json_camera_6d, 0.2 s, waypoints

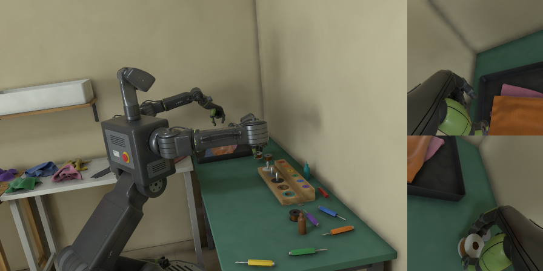R 270 89 1710, 14 95 28, 46 -31 83, 35, tips 16 20 125, 24 68 125, 7 70 125, -10 41 58, -22 41 52. L 89 -77 2019, 17 94 28, -83 29 -48, 25, tips 15 -19 124, 15 -75 125, 6 -43 74, -10 -40 66, -21 -39 60. Base. Camera 663, -12 -95 -29
{"right": {"position": [0.270, 0.089, 1.710], "rotation": [-0.878, -0.010, 0.479, 0.457, -0.314, 0.832], "gripper": 0.035, "thumb": [0.016, 0.020, 0.125], "index": [0.024, 0.068, 0.125], "middle": [0.007, 0.070, 0.125], "ring": [-0.010, 0.041, 0.058], "little": [-0.022, 0.041, 0.052]}, "left": {"position": [0.089, -0.077, 2.019], "rotation": [0.535, 0.146, -0.832, -0.827, 0.292, -0.480], "gripper": 0.025, "thumb": [0.015, -0.019, 0.124], "index": [0.015, -0.075, 0.125], "middle": [0.006, -0.043, 0.074], "ring": [-0.010, -0.040, 0.066], "little": [-0.021, -0.039, 0.060]}, "base": [0.000, 0.000, 0.000]}

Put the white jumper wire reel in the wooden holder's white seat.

{"right": {"position": [0.271, 0.070, 1.681], "rotation": [-0.875, -0.020, 0.484, 0.465, -0.309, 0.829], "gripper": 0.020, "thumb": [0.016, 0.030, 0.123], "index": [0.023, 0.065, 0.125], "middle": [0.006, 0.066, 0.124], "ring": [-0.010, 0.043, 0.057], "little": [-0.021, 0.041, 0.052]}, "left": {"position": [0.089, -0.077, 2.019], "rotation": [0.535, 0.145, -0.832, -0.827, 0.293, -0.480], "gripper": 0.025, "thumb": [0.015, -0.019, 0.124], "index": [0.016, -0.075, 0.125], "middle": [0.006, -0.043, 0.074], "ring": [-0.010, -0.040, 0.066], "little": [-0.021, -0.039, 0.060]}, "base": [0.000, 0.000, 0.000]}
